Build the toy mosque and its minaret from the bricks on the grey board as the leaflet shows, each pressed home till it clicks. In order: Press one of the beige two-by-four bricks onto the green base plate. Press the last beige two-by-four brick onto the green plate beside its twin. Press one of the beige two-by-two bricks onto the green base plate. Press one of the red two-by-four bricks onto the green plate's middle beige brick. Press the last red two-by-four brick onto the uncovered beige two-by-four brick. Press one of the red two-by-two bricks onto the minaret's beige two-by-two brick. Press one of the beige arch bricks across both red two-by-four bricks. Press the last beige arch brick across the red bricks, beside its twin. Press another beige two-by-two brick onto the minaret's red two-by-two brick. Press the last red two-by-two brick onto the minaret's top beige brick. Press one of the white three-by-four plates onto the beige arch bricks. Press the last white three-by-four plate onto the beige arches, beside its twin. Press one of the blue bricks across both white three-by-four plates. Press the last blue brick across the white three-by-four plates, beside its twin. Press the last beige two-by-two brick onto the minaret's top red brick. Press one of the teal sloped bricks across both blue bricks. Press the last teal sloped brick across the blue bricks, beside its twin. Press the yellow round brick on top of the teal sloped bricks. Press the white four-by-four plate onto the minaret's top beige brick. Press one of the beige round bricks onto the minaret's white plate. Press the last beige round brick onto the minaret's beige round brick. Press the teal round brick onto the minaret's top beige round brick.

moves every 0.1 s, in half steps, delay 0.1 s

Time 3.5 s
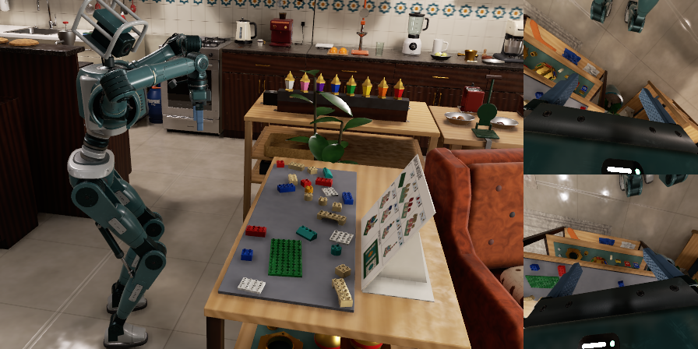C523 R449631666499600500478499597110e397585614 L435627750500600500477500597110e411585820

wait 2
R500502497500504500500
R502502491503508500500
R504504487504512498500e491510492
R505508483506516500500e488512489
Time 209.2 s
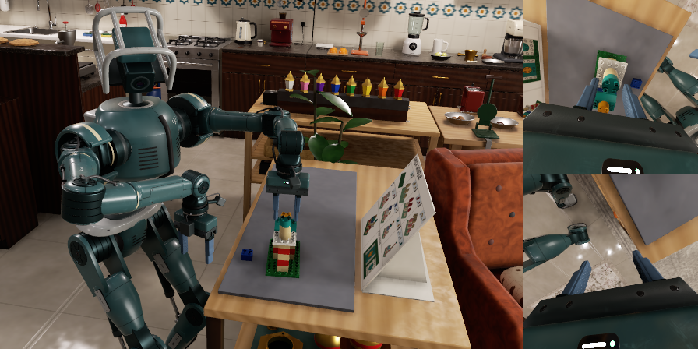C523 R462684537500600500585500447075e411616482 L523655547500600499401500510043e516613622

L462468565500498500517e521478563
L451484586
L447492590501500501500
L447496590
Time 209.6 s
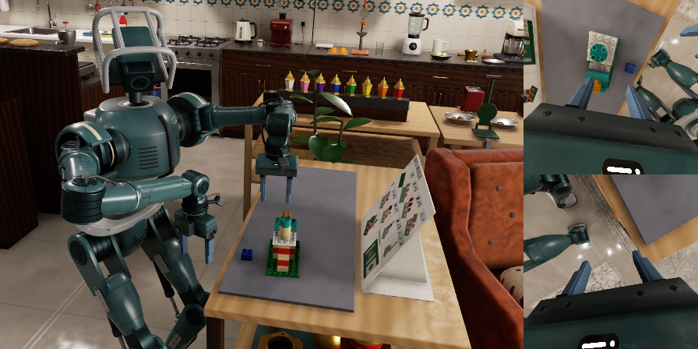C523 R462684537500600500585500447075e411616482 L515649561501600499400501510060e520609633

L447500590
L444502590
L446504589
L447506587
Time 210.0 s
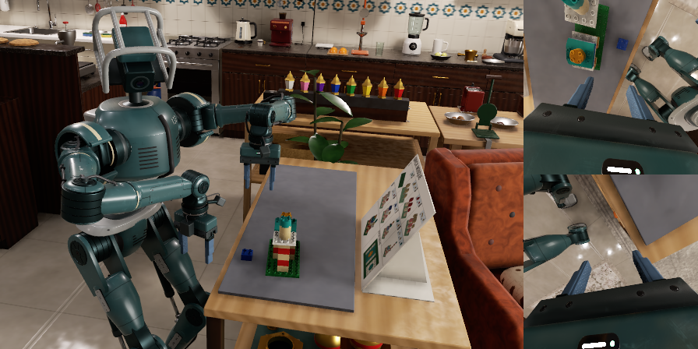C523 R462684537500600500585500447075e411616482 L503649579501600499400501510060e522609649

L452510578
L464518557
L480524533
L491518513
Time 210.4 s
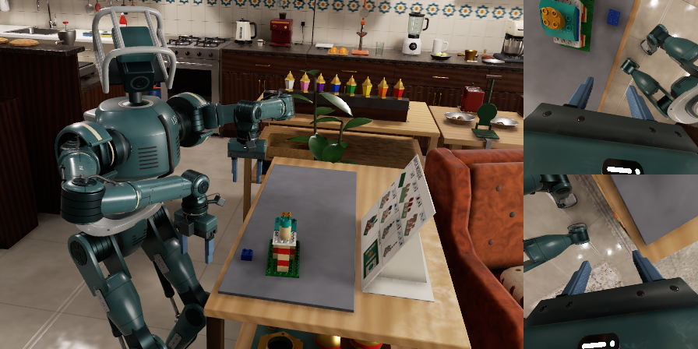C523 R462684537500600500585500447075e411616482 L495651593500600499400501510060e522611662

hold
hold
hold
hold
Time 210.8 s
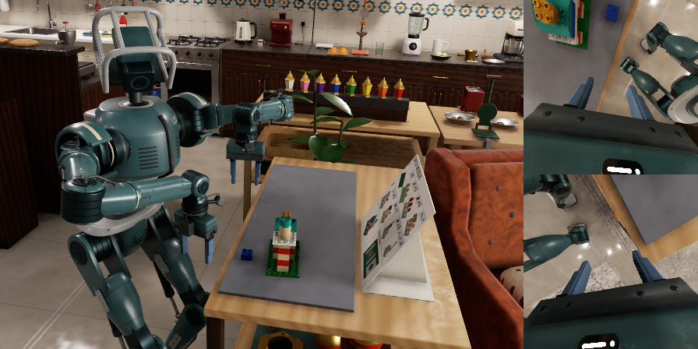C523 R462684537500600500585500447075e411616482 L494653594500600499400500510060e522612663

hold
hold
hold
hold
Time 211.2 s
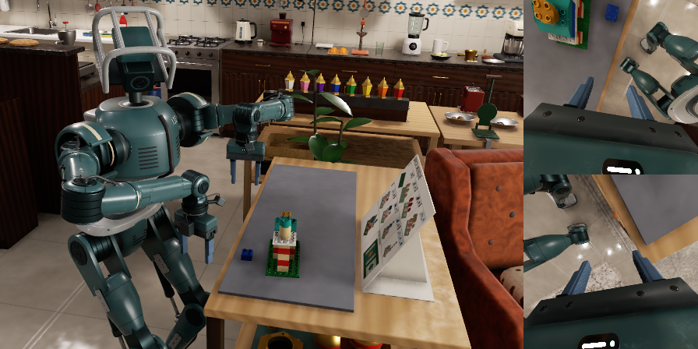C523 R462684537500600500585500447075e411616482 L494653594500600499400500510060e522612663

hold
hold
hold
hold
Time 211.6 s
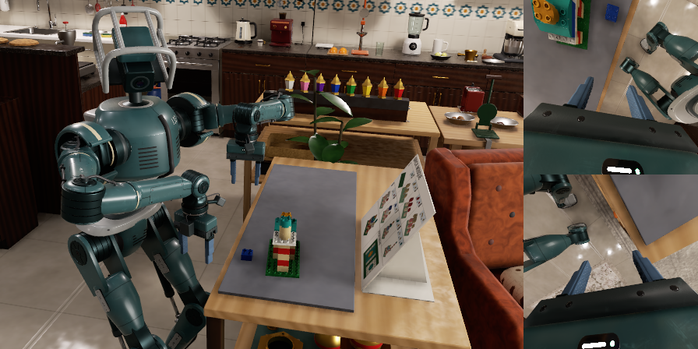C523 R462684537500600500585500447075e411616482 L494653594500600499400500510060e522612663

done
